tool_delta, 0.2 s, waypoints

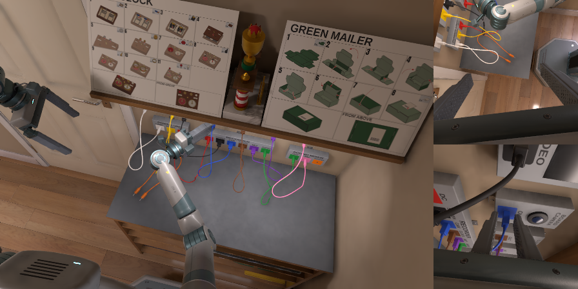R 21 1020 719, 76 0 65, 0 -100 0, 30. L -420 796 524, 43 90 3, 7 0 -100, 128. Base. Camera 1285, 4 85 52, 100 -4 0

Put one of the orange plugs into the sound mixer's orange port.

R497500476500502500500 L499502523497498513501 B501500500
